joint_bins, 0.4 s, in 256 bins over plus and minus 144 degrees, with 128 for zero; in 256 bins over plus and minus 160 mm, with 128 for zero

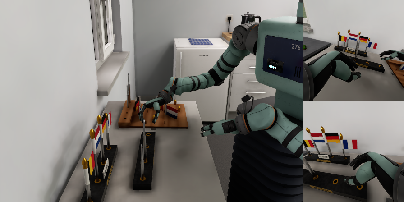R joints -3 41 -6 116 39 -48 89, 466 -295 98, 43 61 -66, 82 -57 0, 32, tips 12 17 104, 20 61 105, 6 61 105. L joints 23 29 -57 129 15 -66 122, 348 -54 145, 6 -82 -57, -100 -7 0, 13, tips 13 -26 105, 18 -52 105, 4 -52 105. Torso joints 272. Base. Camera 841 601 589, -37 -85 -38, -92 40 -1

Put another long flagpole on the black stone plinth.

120 127 140 130 126 127 133 102 128 128 128 128 128 128 128 128 128 128 128 128 128 128 128 128 41 128 128 128 128 128 128 128 128 128 128 128 128 128
